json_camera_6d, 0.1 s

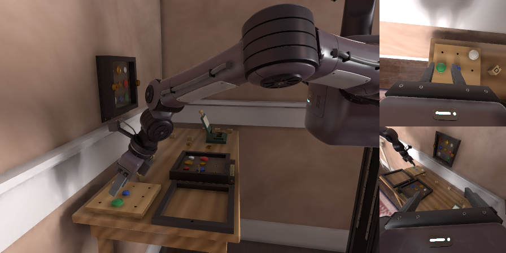R 235 -245 1101, -87 43 -24, -45 -51 73, 110. L -190 159 657, -53 79 30, 18 -24 95, 41. Base. Camera 383, 0 -97 -25
{"right": {"position": [0.235, -0.245, 1.101], "rotation": [-0.195, -0.746, -0.637, -0.452, -0.508, 0.733], "gripper": 0.110}, "left": {"position": [-0.190, 0.159, 0.657], "rotation": [-0.829, -0.559, 0.018, 0.183, -0.241, 0.953], "gripper": 0.041}, "base": [0.000, 0.000, 0.000]}

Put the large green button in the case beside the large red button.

{"right": {"position": [0.235, -0.245, 1.101], "rotation": [-0.195, -0.746, -0.637, -0.452, -0.508, 0.733], "gripper": 0.110}, "left": {"position": [-0.194, 0.177, 0.659], "rotation": [-0.827, -0.562, 0.018, 0.184, -0.240, 0.953], "gripper": 0.041}, "base": [0.000, 0.000, 0.000]}
